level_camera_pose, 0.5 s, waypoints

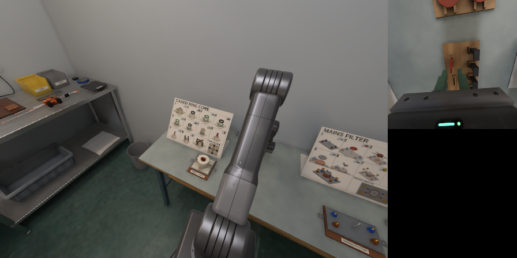R 384 716 599, 0 100 -1, -88 0 47, 24. Base. Camera 790, 0 64 77, 100 0 0
R596679400500600499412500547024 B500500500

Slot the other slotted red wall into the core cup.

R596680400500600500412500547000
